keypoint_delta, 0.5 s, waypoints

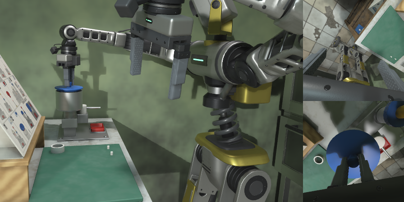R -340 179 1252, 0 100 1, 27 -1 96, 22. L 7 65 544, -7 97 24, -59 -24 77, 110. Base. Camera 416, 1 19 98, 100 -4 0

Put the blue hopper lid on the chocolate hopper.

R500511500503500512496500488 L500500500 B500500500
